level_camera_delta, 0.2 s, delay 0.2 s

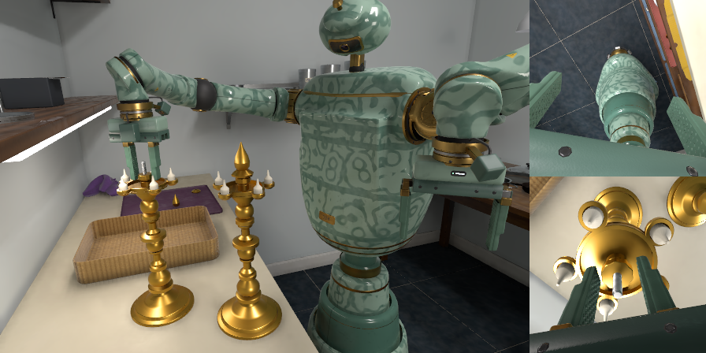R -264 188 678, 1 100 0, 99 -1 -17, 39. L 274 239 459, 1 100 1, -93 0 36, 110. Base. Camera 523, -1 28 96, 100 3 0

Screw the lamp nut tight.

R500500500499399501500 L500500500
